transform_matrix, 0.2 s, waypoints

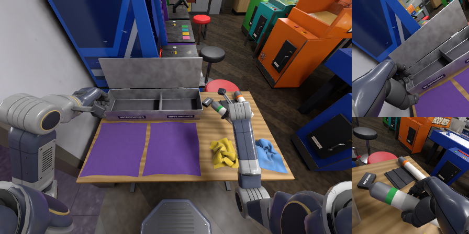R 546 -265 114, 29 19 -94, 57 -82 1, 37, tips 15 20 124, 21 72 125, 4 71 125, -13 71 121, -28 88 110. L 437 265 283, 26 0 -97, -97 -1 -26, 35, tips 15 -22 124, 21 -72 125, 3 -72 125, -12 -72 122, -28 -74 109. Base. Head 0 52. Camera 108 0 659, 61 0 -79, 0 -100 0
right matrix: 0.770 0.570 0.286 0.546 0.537 -0.822 0.191 -0.265 0.344 0.007 -0.939 0.114; gripper: 0.037; thumb: 0.015 0.020 0.124; index: 0.021 0.072 0.125; middle: 0.004 0.071 0.125; ring: -0.013 0.071 0.121; little: -0.028 0.088 0.110
left matrix: 0.007 -0.967 0.256 0.437 -1.000 -0.008 -0.001 0.265 0.003 -0.256 -0.967 0.283; gripper: 0.035; thumb: 0.015 -0.022 0.124; index: 0.021 -0.072 0.125; middle: 0.003 -0.072 0.125; ring: -0.012 -0.072 0.122; little: -0.028 -0.074 0.109
base: 0.000 0.000 0.000
head: 0.001 0.908

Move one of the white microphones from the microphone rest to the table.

right matrix: 0.697 0.672 0.250 0.519 0.630 -0.741 0.234 -0.234 0.342 -0.006 -0.940 0.114; gripper: 0.022; thumb: 0.017 0.045 0.118; index: 0.020 0.058 0.121; middle: 0.004 0.063 0.123; ring: -0.013 0.069 0.121; little: -0.028 0.089 0.110
left matrix: 0.008 -0.966 0.257 0.437 -1.000 -0.008 -0.002 0.265 0.004 -0.257 -0.966 0.283; middle: 0.004 -0.072 0.125
